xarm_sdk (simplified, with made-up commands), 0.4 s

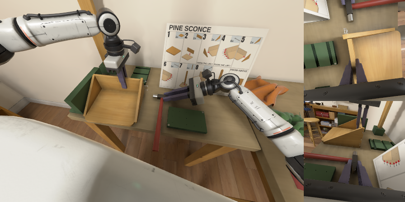R 482 72 17, -14 86 -50, 99 17 0, 21. L 453 283 57, 0 1 -100, -98 -18 0, 10. Base. Head 20 52. Camera 140 25 413, 58 21 -79, 34 -94 0
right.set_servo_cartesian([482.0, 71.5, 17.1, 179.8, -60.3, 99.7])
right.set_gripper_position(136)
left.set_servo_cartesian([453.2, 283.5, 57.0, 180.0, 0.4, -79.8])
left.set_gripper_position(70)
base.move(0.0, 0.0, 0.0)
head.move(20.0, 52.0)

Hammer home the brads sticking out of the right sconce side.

right.set_servo_cartesian([482.6, 73.5, 17.1, 180.0, -60.2, 99.6])
right.set_gripper_position(0)
left.set_servo_cartesian([453.3, 284.9, 56.1, 180.3, 0.1, -79.8])
left.set_gripper_position(0)
base.move(0.1, -0.1, 0.0)
head.move(19.9, 52.0)
